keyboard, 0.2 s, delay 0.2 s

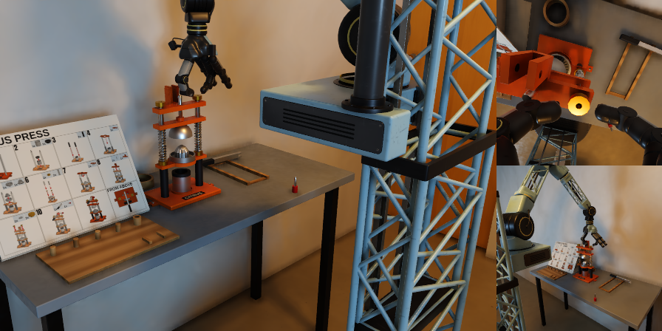R -151 312 1512, -2 100 1, 54 0 84, 41, tips 0 -34 159, 30 125 157, 0 30 160, -30 124 157. Base. Camera 629, 0 34 94, 100 -1 0

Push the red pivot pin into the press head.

> d20 r1 s1 i1 q3 j1 x2 thumb 0 1 -1
